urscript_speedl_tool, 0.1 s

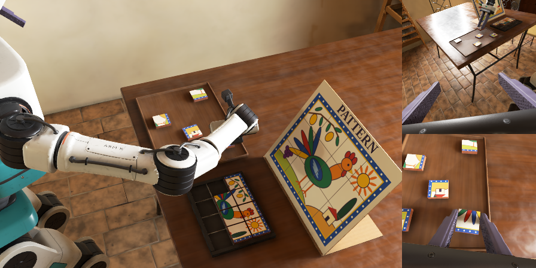R 76 1022 969, -13 83 54, 97 0 23, 49. L -596 828 1228, 82 55 -14, -18 2 -98, 128. Camera 1066, 0 72 69, 100 0 0

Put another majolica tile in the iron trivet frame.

speedl(in_tool([-0.021, -0.011, -0.086, -0.66, -0.01, 0.96]), a=5) # right
rq_move(175) # right
speedl(in_tool([0.000, 0.000, 0.000, 0.00, 0.00, 0.00]), a=5) # left
rq_move(0) # left
